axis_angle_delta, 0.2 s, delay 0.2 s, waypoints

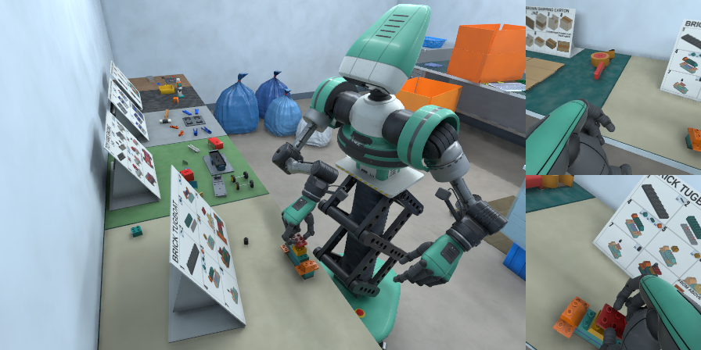R 475 134 89, 0 14 -99, 100 -8 -1, 16, tips 17 25 108, 18 66 108, 6 45 63, -10 43 56, -22 42 51. L 372 399 154, 26 -55 -80, -91 -42 0, 33, tips 15 -14 125, 15 -80 125, 7 -44 74, -10 -40 66, -21 -40 59. Base. Camera 955 679 754, -46 -72 -51, -84 54 0

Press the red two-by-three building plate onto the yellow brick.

right position: -0.3 0.1 -1.0; rotation: 0.24 -0.97 0.04 0.2; gripper: 0.1; thumb: 0.1 1.0 -0.4; index: 0.1 -1.0 -0.4; middle: 0.0 0.0 0.0; ring: 0.0 -0.1 0.1; little: 0.0 0.0 0.0
left position: 0.0 -0.1 0.0; rotation: 0.79 0.07 -0.61 0.1; gripper: 3.4; thumb: 0.0 0.0 0.0; index: 0.0 0.0 0.0; middle: 0.0 0.0 0.0; ring: 0.0 0.0 0.0; little: 0.0 0.0 -0.1
base: 0.0 0.0 0.0
